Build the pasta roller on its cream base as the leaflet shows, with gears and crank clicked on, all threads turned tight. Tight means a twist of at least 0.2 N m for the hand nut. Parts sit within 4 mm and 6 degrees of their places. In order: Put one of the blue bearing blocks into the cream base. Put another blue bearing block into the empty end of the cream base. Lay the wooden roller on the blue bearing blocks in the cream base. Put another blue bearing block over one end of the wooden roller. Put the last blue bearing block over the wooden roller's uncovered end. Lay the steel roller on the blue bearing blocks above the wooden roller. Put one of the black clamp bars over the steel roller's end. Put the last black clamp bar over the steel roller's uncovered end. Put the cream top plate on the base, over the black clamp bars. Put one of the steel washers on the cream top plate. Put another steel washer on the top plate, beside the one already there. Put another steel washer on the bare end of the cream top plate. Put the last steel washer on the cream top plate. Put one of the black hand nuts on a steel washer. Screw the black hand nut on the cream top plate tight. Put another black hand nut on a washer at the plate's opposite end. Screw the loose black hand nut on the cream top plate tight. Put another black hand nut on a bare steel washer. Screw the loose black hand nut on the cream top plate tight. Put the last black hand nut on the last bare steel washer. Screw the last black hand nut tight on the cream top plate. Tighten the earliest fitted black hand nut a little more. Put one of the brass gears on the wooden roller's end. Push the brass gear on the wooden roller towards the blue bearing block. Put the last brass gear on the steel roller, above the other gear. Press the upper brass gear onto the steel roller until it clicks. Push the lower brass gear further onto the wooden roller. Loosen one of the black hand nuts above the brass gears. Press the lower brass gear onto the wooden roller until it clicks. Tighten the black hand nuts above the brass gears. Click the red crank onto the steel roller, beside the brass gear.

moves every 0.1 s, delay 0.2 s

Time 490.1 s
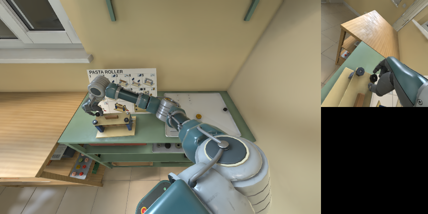C551 R407626337501600500400501496019t514523624i515571625m506544573r490540563l479539558e508602324 E461550

R499498500498444500500t501510500i500490500
R500498499499454501500t501502500i500498500
R500498499500475501500i499500500
R501499498501503500500t499502499i500497499
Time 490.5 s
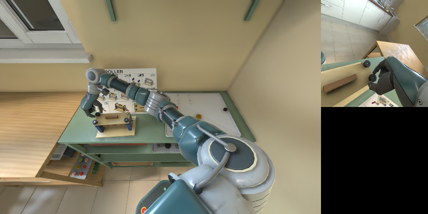C551 R407626337501600500434500425011t515528624i515565625m506544574r490540566l478539560e495591325 E461550

R501500498501532500500t500509498i501490498m500500498r500500498l501500498
R501501498501549500500t501514497i502486496m500500497r500500497
R501501497501554501500t502513497i502487496m500500497l501501497
R499501497501555501500m500500497r500500497
